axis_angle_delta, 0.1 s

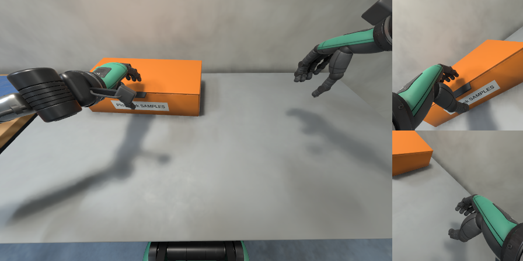R 504 -299 162, -1 0 -100, 99 14 -1, 52, tips 14 14 124, 21 80 125, 4 80 125, -13 81 121, -28 83 109. L 536 191 114, 45 -4 -89, -89 6 -45, 78, tips 15 0 125, 21 -94 126, 4 -93 125, -13 -94 122, -27 -94 107. Base. Head 0 38. Camera 198 0 368, 60 0 -80, 0 -100 0

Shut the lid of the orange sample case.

right position: 0.0 0.0 0.0; gripper: 5.1; thumb: 0.0 0.0 0.0; index: 0.0 0.0 0.0; middle: 0.0 0.1 0.0; ring: 0.0 0.0 0.0; little: 0.0 0.0 0.0
left position: -0.5 0.3 1.1; rotation: 0.12 0.99 0.00 4.0; gripper: 8.0; thumb: 0.0 0.1 0.0; index: 0.0 -0.1 0.0; middle: 0.0 -0.1 0.0; ring: 0.0 -0.1 0.0; little: 0.0 -0.2 0.0
base: 0.0 0.0 0.0
head: 0.1 0.0
